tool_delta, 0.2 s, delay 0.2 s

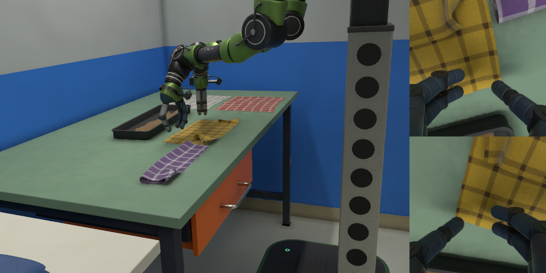R -28 351 1576, 0 100 0, -1 0 -100, 32, tips 0 -25 145, 12 24 147, -12 24 147. L -124 351 1341, 0 100 1, -68 1 -73, 32, tips 0 25 146, 12 -24 147, -12 -24 146. Base. Camera 1204, -1 28 96, 100 5 0

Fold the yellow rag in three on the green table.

R490496516501500502501t500500500i500500500m500501500 L490505515500500501501t500500500i500500500m500499500 B500500500
